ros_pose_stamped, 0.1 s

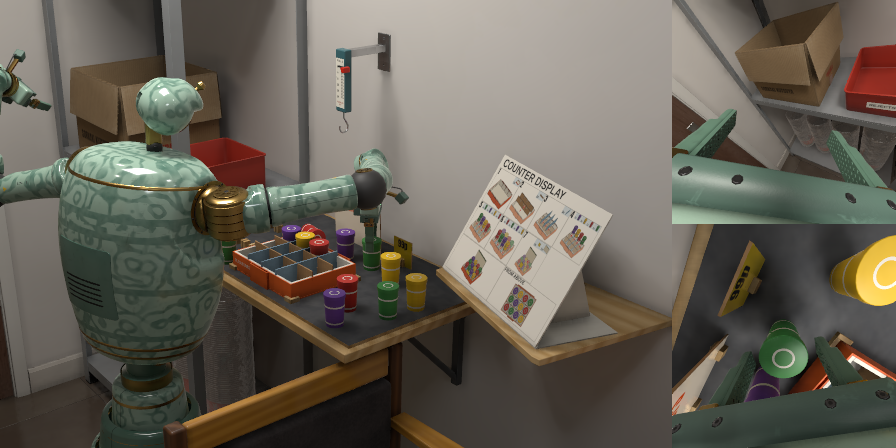R 562 -263 84, 0 -1 -100, -85 -52 0, 73. L 185 631 423, 82 41 -41, 16 -83 -53, 110. Base. Camera -1296 -1654 1033, 72 59 -36, 63 -78 -1
right_pose: {position: {x: 0.5616, y: -0.2631, z: 0.0838}, orientation: {x: 0.872, y: -0.490, z: 0.001, w: 0.003}}
right_gripper: {position: 0.0725}
left_pose: {position: {x: 0.1848, y: 0.6312, z: 0.4230}, orientation: {x: -0.836, y: 0.062, z: -0.467, w: 0.281}}
left_gripper: {position: 0.1100}
base: {forward: 0.0000, left: 0.0000, turn_left: 0.000}

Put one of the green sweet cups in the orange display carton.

right_pose: {position: {x: 0.5612, y: -0.2636, z: 0.0834}, orientation: {x: 0.872, y: -0.490, z: 0.000, w: 0.003}}
right_gripper: {position: 0.0465}
left_pose: {position: {x: 0.1847, y: 0.6311, z: 0.4231}, orientation: {x: -0.836, y: 0.062, z: -0.467, w: 0.281}}
base: {forward: 0.0000, left: -0.0001, turn_left: 0.000}
